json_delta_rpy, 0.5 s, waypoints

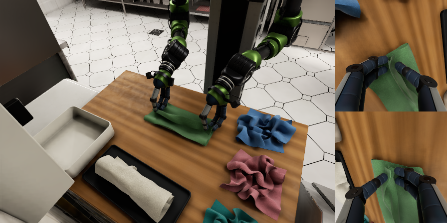R 503 -105 27, 50 0 -87, -87 4 -50, 13, tips 0 -16 146, 12 14 146, -12 14 147. L 504 118 28, 50 0 -87, 75 -50 44, 13, tips 0 16 146, 12 -14 146, -12 -14 147. Base. Camera 960 251 600, -57 -39 -72, -50 87 -7

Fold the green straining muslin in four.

{"right": {"position": {"x": -17.8, "y": -0.2, "z": 2.4}, "rotation": {"roll": -0.1, "pitch": 7.3, "yaw": 0.0}, "grip": 0.21, "thumb": {"thumb_x": 0.0, "thumb_y": -7.1, "thumb_z": -0.1}, "index": {"index_x": 0.0, "index_y": 6.6, "index_z": 0.2}, "middle": {"middle_x": 0.0, "middle_y": 7.2, "middle_z": 0.2}}, "left": {"position": {"x": -17.7, "y": -0.4, "z": 1.9}, "rotation": {"roll": 0.0, "pitch": 7.3, "yaw": 0.0}, "grip": 0.21, "thumb": {"thumb_x": 0.0, "thumb_y": 6.9, "thumb_z": -0.2}, "index": {"index_x": 0.0, "index_y": -7.3, "index_z": 0.1}, "middle": {"middle_x": 0.0, "middle_y": -7.4, "middle_z": -0.1}}, "base": {"forward": 0.1, "left": -0.1, "turn_left": 0.0}}
